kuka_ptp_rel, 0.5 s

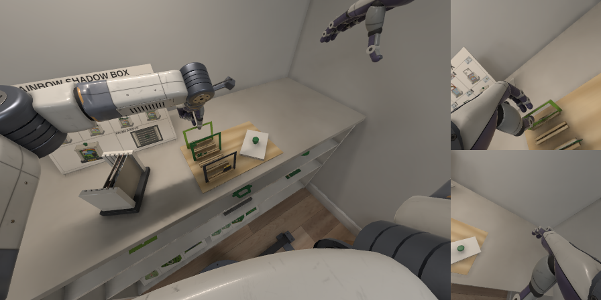R joints 126 75 -82 96 90 -97 21, 480 -440 346, 0 0 -100, 100 0 0, 96, tips 15 -37 106, 21 130 107, 4 130 108, -12 131 104, -31 125 84. L joints 99 10 -93 90 62 -91 94, 586 -39 114, 0 0 -100, -97 -24 0, 12, tips 15 -33 124, 24 -59 125, 6 -61 125, -10 -40 66, -21 -39 60. Torso joints 581. Base. Camera 126 -21 471, 64 -18 -75, -26 -96 0

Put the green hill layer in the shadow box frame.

R: PTP_REL {A1 -0.02, A2 -0.06, A3 -0.02, A4 -0.03, A5 -0.02, A6 0.01, A7 0.02}
L: PTP_REL {A1 -0.42, A2 0.01, A3 -0.16, A4 0.05, A5 -0.39, A6 0.19, A7 0.17}
L: GRIP(5.5)
L: SET_thumb({thumb_x 0.1, thumb_y -4.2, thumb_z -0.5})
L: SET_index({index_x -0.5, index_y 1.4, index_z -0.5})
L: SET_middle({middle_x 0.0, middle_y 2.7, middle_z -0.5})
L: SET_little({little_x -0.4, little_y 0.0, little_z -1.3})
